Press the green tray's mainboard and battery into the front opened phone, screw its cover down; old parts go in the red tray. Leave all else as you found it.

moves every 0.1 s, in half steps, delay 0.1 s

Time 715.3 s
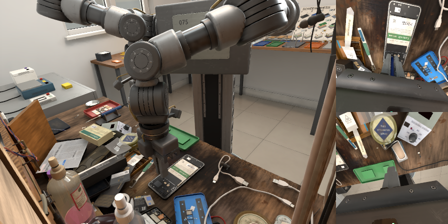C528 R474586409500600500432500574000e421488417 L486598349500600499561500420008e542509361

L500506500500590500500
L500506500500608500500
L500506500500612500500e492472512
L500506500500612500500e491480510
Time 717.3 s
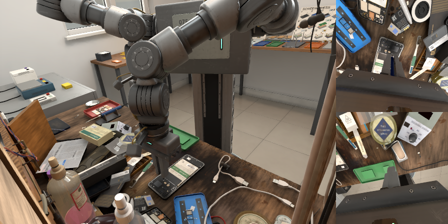C528 R474586409500600500432500574000e421488417 L486598349500600500432500573008e540501363

L500506500501622501500e503504497
L500506500501620501500e501502499
L500506500500620500500e499506499
L500506500500620500500e497504500
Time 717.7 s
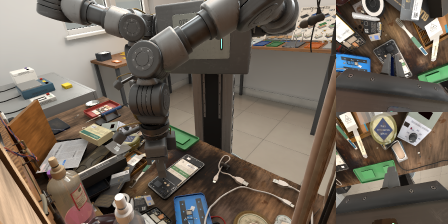C528 R474586409500600500432500574000e421488417 L486598349500600500509500600008e541501363

L500506500500620500500e496502502
L501506501500620500500e501504499
L501506501500612500500
L500506500501574499500
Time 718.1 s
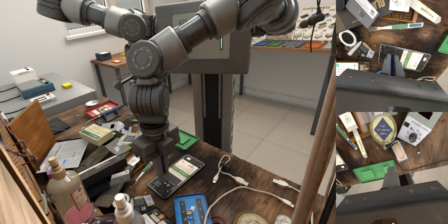C528 R474586409500600500432500574000e421488417 L486598349500600499580501560008e540501364

L500506500501530499500
hold
hold
hold
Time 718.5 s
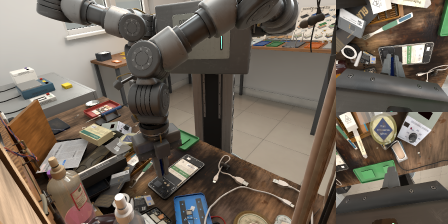C528 R474586409500600500432500574000e421488417 L486598349500600500591500540008e540499364

L501500501
L501498501500492500500
L500496500500454500500
L500496500500410500500
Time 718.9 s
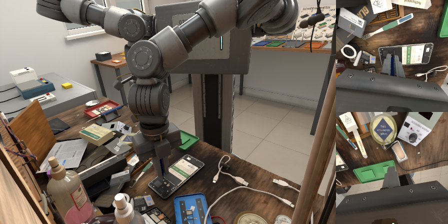C528 R474586409500600500432500574000e421488417 L486598349500600500586500552008e540500364

L500498500500388500500
L500500500500382500500
L500500500500382500500
L500500500500382500500
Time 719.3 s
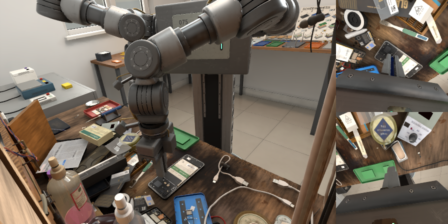C528 R474586409500600500432500574000e421488417 L486598349500600500531500595008e541504362

L500500500500382500500e503522494
L500500500500382500500e503508497
L501500501500382500500e501502499
L501500501500382500500e500498500
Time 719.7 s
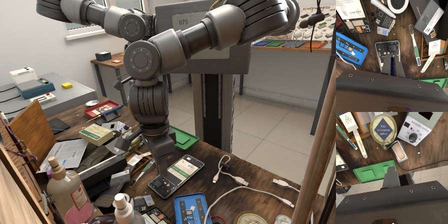C528 R474586409500600500432500574000e421488417 L486598349500600500449500586008e543509360

L500500500500382500500e500500500
L500500500500382500500e500500500
L500500500500382500500e500500500
L500500500500380500500e500500500
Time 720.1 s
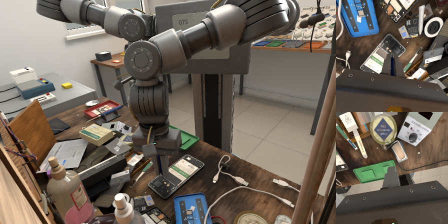C528 R474586409500600500432500574000e421488417 L486598349500600500402500520008e543509360

L500500500500380500500e500502500
L500500500500382500500e500500500
L500500500500382500500e499496501
L500498500500384500500e499496501
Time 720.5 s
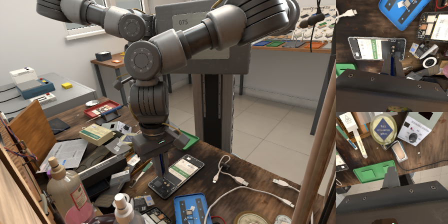C528 R474586409500600500432500574000e421488417 L486598349500600500420499440008e543509360

L501500501500382500500e500500500
L501500501500382500500e500500500
L500500500500380500500e499498501
L500500500500382500500e500502500
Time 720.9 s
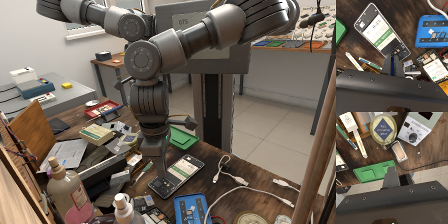C528 R474586409500600500432500574000e421488417 L486598349500600499502499400008e543508361

L500500500501382501500e501502499
L500500500501390501500
L500502500500428500500
L500506500500472500500
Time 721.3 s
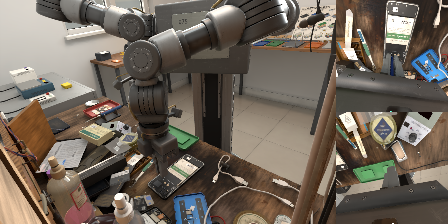C528 R474586409500600500432500574000e421488417 L486598349500600500565500424008e543509360

hold
L500502500500500500500
hold
hold
L500504500500508500500
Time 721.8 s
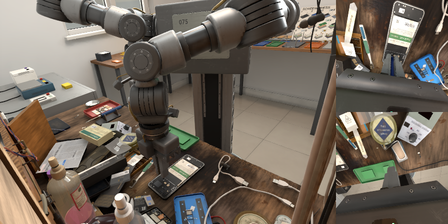C528 R474586409500600500432500574000e421488417 L486598349500600500569500428008e543510360

L500504500500516500500
L500506500500522500500
L500506500500530500500
L500506500500560500500e495484506
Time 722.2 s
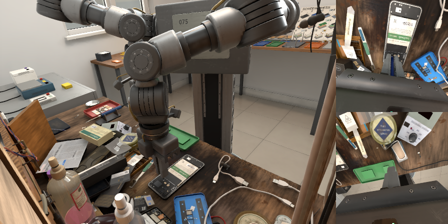C528 R474586409500600500432500574000e421488417 L486598349500600500562500422008e543510360

L500506500500590500500
L500506500500608500500
L500506500500612500500
L500506500500614500500e488472513
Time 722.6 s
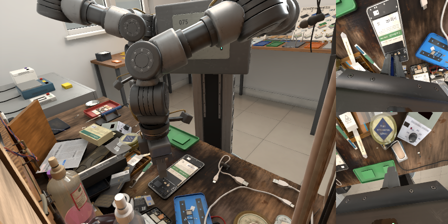C528 R474586409500600500432500574000e421488417 L486598349500600500502500400008e542505362

L500506500500614500500
L500506500500612500500e493488507
L500506500500612500500e500502500
L500506500500614500500e501504499
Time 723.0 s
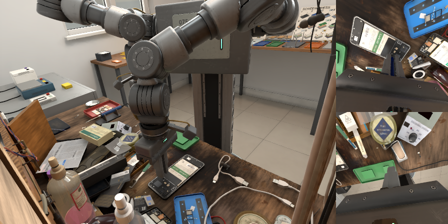C528 R474586409500600500432500574000e421488417 L486598349500600500431500428008e541501363

L500506500500614500500e500502500
L500506500500612500500e500502500
L500506500500606500500e497506500
L500506500500570500500
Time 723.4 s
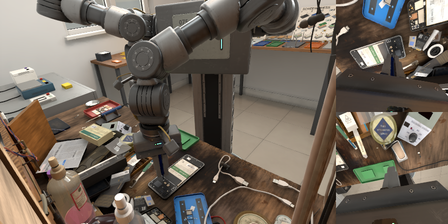C528 R474586409500600500432500574000e421488417 L486598349500600500401500488008e541501363

L500506500500530500500
hold
hold
hold
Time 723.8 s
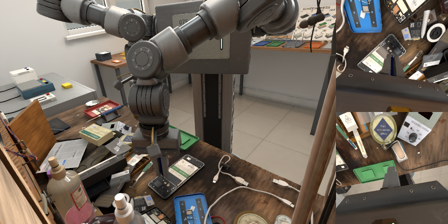C528 R474586409500600500432500574000e421488417 L486598349500600500402500519008e540501364

L500506500500548500500e503506497
L500506500500594500500e503506497
L500506500500616500500e500502500
L499506501500620500500e499500501
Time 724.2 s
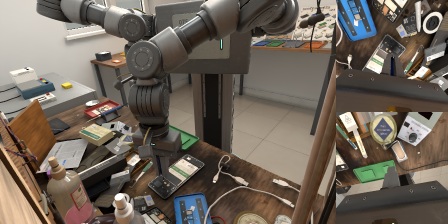C528 R474586409500600500432500574000e421488417 L486598349500600500412500548008e541501363

L499506501500622500500e500504500
L500506500500620500500e501504499
L501506501501620501500e499504499
L501506501501620501500e500506497
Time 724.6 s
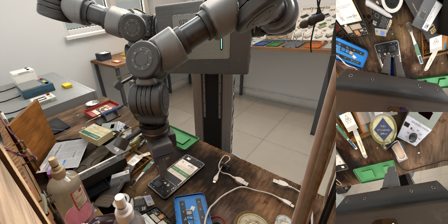C528 R474586409500600500432500574000e421488417 L486598349500600500478500598008e540501364

L501506501500620500500e497504500
L500506503500620500500e500502500
L499506501501622499500e499502501
L500506500501614499500
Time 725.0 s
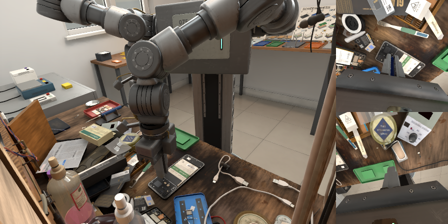C528 R474586409500600500432500574000e421488417 L486598349500600499566501575008e540501364

L501506501501572499500e499500501
L501506501500530500500
hold
hold
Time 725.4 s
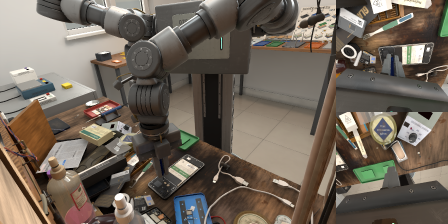C528 R474586409500600500432500574000e421488417 L486598349500600499591500541008e540500364

hold
L500502500
L500498500501492499500
L500496500500454500500
